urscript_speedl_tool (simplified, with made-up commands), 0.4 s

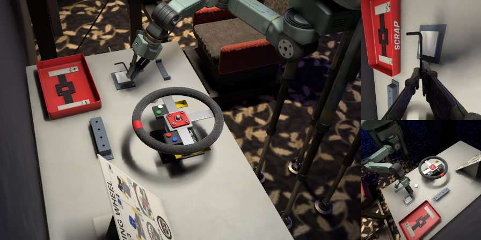R -140 922 1129, -47 87 -16, 78 50 39, 4. Base. Camera 1844, 3 71 70, 100 -4 0

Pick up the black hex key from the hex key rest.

speedl(in_tool([-0.041, -0.032, -0.082, -0.01, 0.00, -1.76]), a=5)
rq_move(255)
set_base([0.000, 0.000, 0.000])
